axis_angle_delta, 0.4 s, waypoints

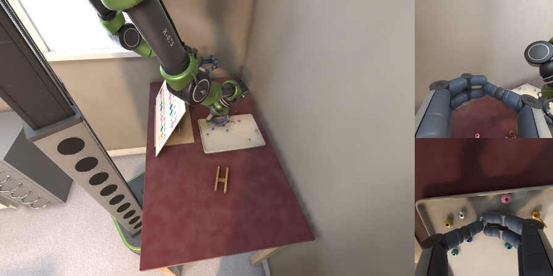R 455 -97 4, -2 2 -100, 87 -49 -3, 0, tips 0 -9 128, 12 10 131, -12 6 130. L 588 80 210, 60 -80 5, -78 -60 -19, 0, tips 0 5 129, 12 -4 130, -12 -4 130. Base. Camera -34 -595 732, 41 49 -77, 78 -62 2

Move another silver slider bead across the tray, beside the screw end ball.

right position: -0.1 0.0 1.8; rotation: -0.72 0.62 0.31 0.1; thumb: 0.0 0.2 -0.1; index: 0.0 -0.4 -0.2; middle: 0.0 -0.1 -0.1
left position: 0.0 0.0 0.0; thumb: 0.0 -0.1 -0.1; index: 0.0 0.1 -0.1; middle: 0.0 0.1 -0.1
